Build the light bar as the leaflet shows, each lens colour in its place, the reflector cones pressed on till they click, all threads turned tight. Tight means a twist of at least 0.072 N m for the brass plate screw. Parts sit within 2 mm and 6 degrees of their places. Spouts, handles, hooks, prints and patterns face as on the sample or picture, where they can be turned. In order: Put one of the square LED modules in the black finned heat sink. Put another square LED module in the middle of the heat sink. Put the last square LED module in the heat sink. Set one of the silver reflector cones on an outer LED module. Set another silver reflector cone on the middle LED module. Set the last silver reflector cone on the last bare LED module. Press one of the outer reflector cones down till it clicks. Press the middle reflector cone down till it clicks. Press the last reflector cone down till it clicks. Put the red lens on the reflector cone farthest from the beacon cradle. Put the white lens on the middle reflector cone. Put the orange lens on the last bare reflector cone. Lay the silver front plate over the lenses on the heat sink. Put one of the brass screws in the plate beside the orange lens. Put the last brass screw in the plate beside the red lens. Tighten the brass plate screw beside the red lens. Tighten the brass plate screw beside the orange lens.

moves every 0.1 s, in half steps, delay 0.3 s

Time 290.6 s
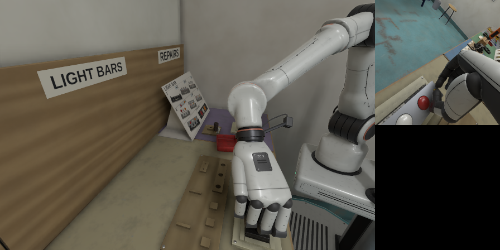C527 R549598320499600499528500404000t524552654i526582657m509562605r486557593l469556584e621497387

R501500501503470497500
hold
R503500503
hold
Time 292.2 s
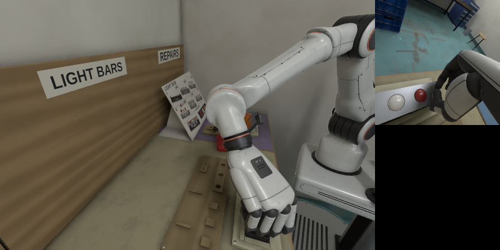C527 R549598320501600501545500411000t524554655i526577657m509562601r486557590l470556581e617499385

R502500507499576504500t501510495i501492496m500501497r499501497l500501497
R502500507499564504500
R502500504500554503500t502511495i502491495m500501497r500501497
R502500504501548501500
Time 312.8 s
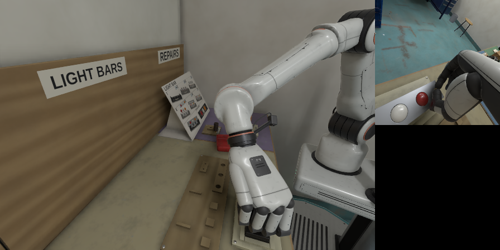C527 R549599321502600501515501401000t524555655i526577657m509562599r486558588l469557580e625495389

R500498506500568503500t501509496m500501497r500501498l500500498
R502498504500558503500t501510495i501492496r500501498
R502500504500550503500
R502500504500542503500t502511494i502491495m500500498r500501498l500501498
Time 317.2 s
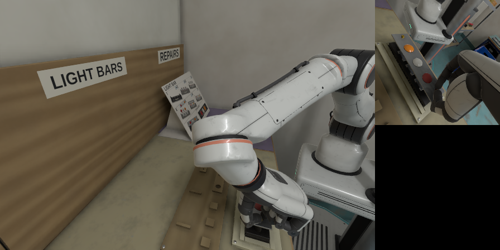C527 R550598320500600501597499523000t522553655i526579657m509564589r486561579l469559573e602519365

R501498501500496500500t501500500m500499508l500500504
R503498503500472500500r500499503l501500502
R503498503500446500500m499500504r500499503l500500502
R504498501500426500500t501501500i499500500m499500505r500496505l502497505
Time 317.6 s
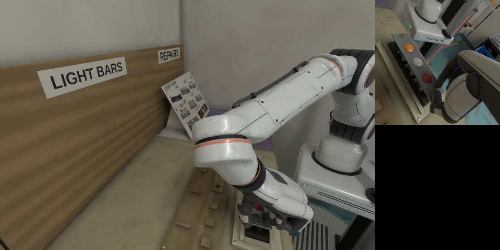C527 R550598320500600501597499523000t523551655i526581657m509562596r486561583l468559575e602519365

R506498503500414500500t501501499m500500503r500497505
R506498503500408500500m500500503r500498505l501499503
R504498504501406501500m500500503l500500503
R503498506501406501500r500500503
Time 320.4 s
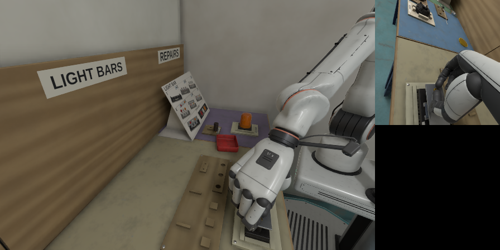C527 R549599322500600502427501432000t524552654i526582656m509561605r486557593l470555584e647487396

R500498497497450500500
R500498497499442499500
R500500500500434497500
R503500500500424497500
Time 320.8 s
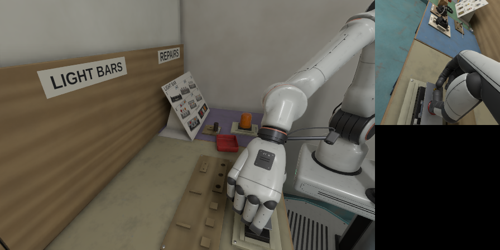C527 R549599321499600501456501410000t524552654i526582656m509561606r486557593l470555584e641489394

R503500500500414497500
R501500499500410497500
R503502500500408497500
R506502500501418496500
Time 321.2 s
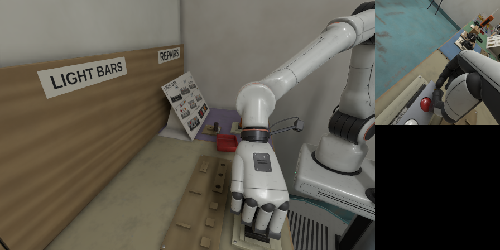C527 R549599321499600501511501401000t524552654i526582656m509561606r486557593l470555584e627493390

R504502501501434496500
R503500500501456496500
R501500501
hold
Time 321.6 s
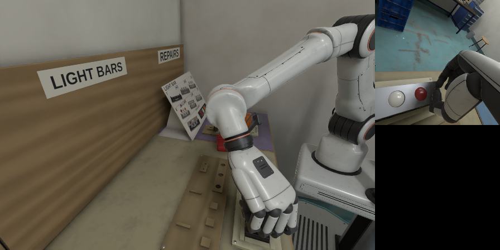C527 R549598320499600499562500421000t524552654i526582656m509561606r486557593l470555584e615500384

hold
hold
Rt500505500i500496500
hold
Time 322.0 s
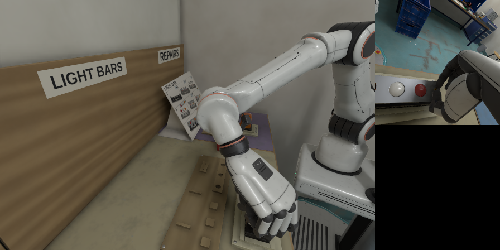C527 R549599320501600500572500430000t524552654i526582656m509561606r486557593l470555584e610504381

Ri500495500
Rt500499500i500495500
R501500501500514500500t501502499i501498499m500501499
R501500501501536501500t501503498i501497498m500501497r500500498l500501498
R500500506501560501500t501504498i500498498m500500496r500501496l500501497
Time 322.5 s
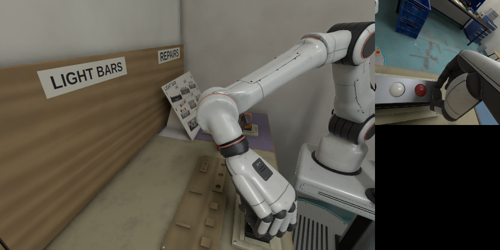C527 R549599320501600500571500430000t524555655i526578657m509561606r486557593l470555584e610505381

R500498506500580500500t501505498m500500496l500501497
R500498506499590501500m500500497r500501497l500500498
R500498506500594503500i501497499m500500497r500500498l501500498
R500498506499588504500t502506498i501496499m500500497r500500497l501500498
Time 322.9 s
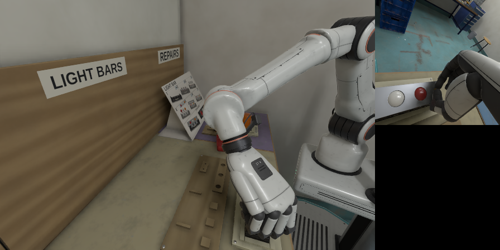C527 R549599320501600501552501414000t524555654i526578656m509562603r486557591l470556582e615500384

R500498506499580504500
R502498504499572504500t502507497i501495498m500500498r500501497l500501498
R502498504500560503500
R503500503500550503500t501508496i501494497m500500497r499501498l500501498
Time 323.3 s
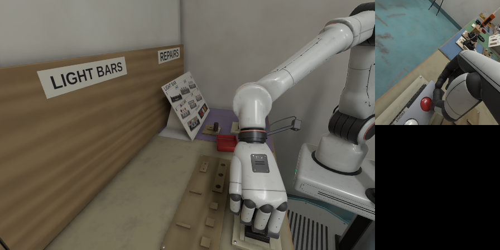C527 R549599321502600501488502401000t524555655i527578656m509562599r486558588l470556580e632491391

R503500503502544504500
R503500503500538503500t501509495i500493496m500501497r500501498l500500498
R503500503501536501500t502510495i501492496r500501498
R501500501501532501500
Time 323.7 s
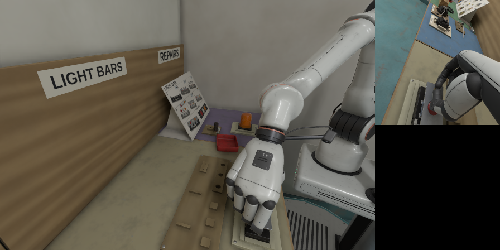C527 R549599322502600501444502417000t524555655i527578657m509562596r486559585l469558577e643488394

R501500501501530501500t502511494i502491495m500500498r500501498l501501498
R501500501501530501500
R501500501501532501500t502512494i502490495m500500498r500501498
R503500503500532500500
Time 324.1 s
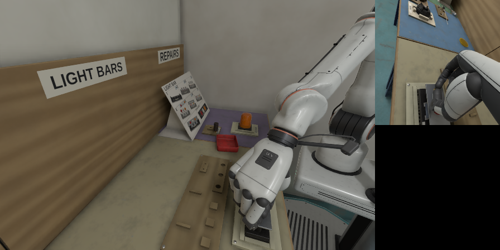C527 R549599322501600501422502438000t524555655i526578657m510563593r486560583l469558575e648487396

R503500503500534500500t502513493i501490494m500501498r499501498l500501499
R503500503503540500500
R503500503503546500500
R503500503501552501500
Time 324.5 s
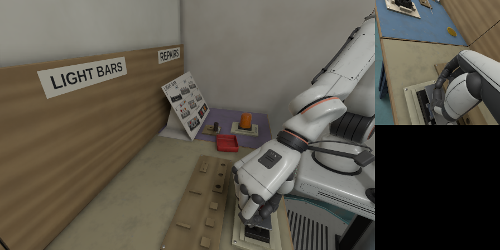C527 R549599323501600501410501456000t524555655i527578657m510563591r486560581l470559574e649487395

R503500503501568501500
R503500503503582500500
R503500503503590500500
R503500503503592500500
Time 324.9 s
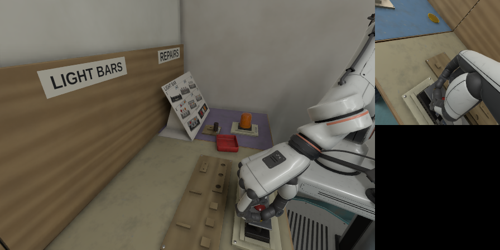C527 R549599323500600501400500496000t524555655i526578657m510564590r485561580l469560573e647488391

R501500501503592500500
R501502501501592499500
R503502500501594499500
R501502501501594496500
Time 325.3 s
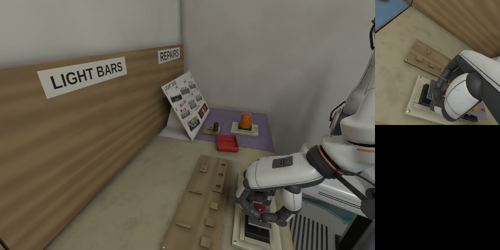C527 R550599323499600500415499552000t524555655i526577656m510564590r485561580l469560573e641491381

R501502501501594496500
R500500503500594497500
R500502503500594497500
R500502503499592499500
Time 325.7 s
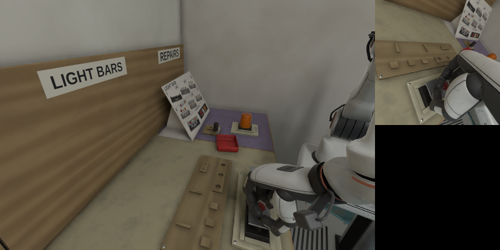C527 R551598322499600501468499595000t524555655i526577656m510564590r485561580l469560573e629500366

R500502503499592499500
R499502501499594499500
R497500503497594497500
R499500504497590497500
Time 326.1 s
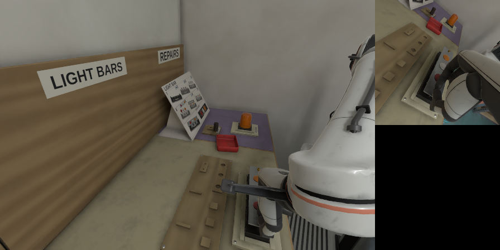C527 R551598321499600502544499590000t524554655i526577656m510564589r485561580l469560573e612515358

R499500504497576497500
R499500504496558499500
R499500504496532499500
R502500504
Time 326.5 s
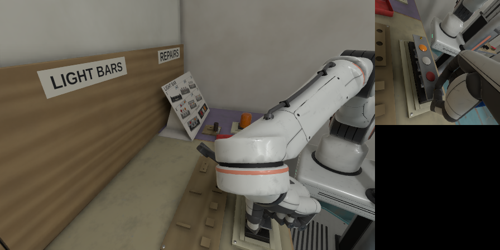C527 R550598320499600502587499548000t522554655i526577656m510564589r485561580l469560573e605520361

hold
hold
Rt504510495i501494497
Rt501503499i500498499
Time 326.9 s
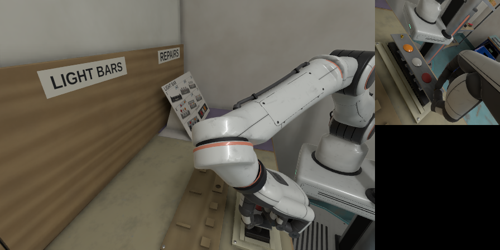C527 R550598320500600502597499523000t522555655i526577656m510564589r485561580l469560573e602519364

Rt500499500i500501500
Rt500498500i500502500
Rt500498500i499503500
Rt500497500i499503500
Ri500502500
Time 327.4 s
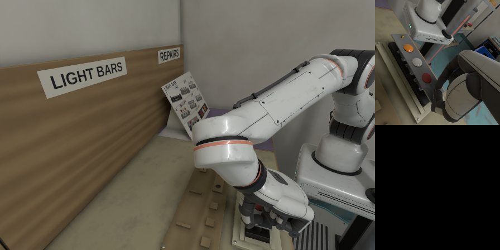C527 R550598320500600501597499523000t521554655i526577656m510564589r485561580l469560573e602519365

Rt501499500m500499504r500499502l500499502
R501498501500494500500t502500500i500501500m500498509r500498506l501496504
R503498503500470500500t503501500m499498511r500498505l500498504
R503498503500444500500m500497506r501496506l502497505
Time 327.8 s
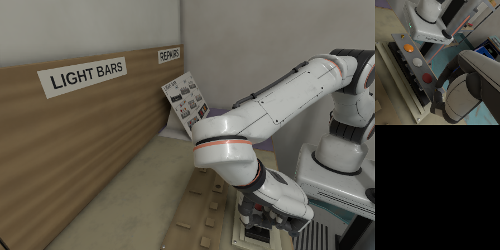C527 R550599320501600501597499523000t521551655i526581656m510564590r485561581l469559573e602519365

R503498503500426500500m500499505r501497505l502497504
R504498504500414500500m500500503r500498505l502498504
R506498503501408501500m499501503
R504498504501408501500m499501503r500500502l500501502
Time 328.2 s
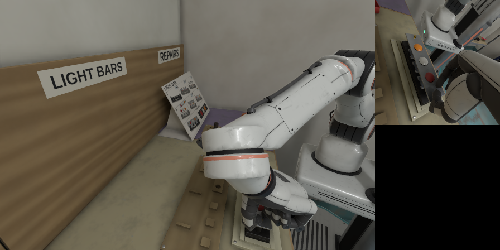C527 R550598321501600500587499549000t524552655i526582656m509560600r486557588l470555579e604520362

R502498504501408501500r500501502l500501502
R502498504501408501500r500501502
R502498504501408501500m500501501l500501502
R502498504501408501500
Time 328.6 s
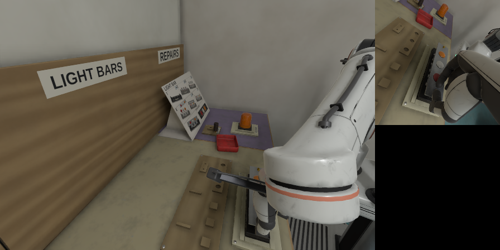C527 R551599322501600500536500593000t524552655i526582656m509561604r486556592l470554582e613514359

R500498503501408501500t500501499
R500498503499408501500
R500498503499408501500
R499496504499410501500
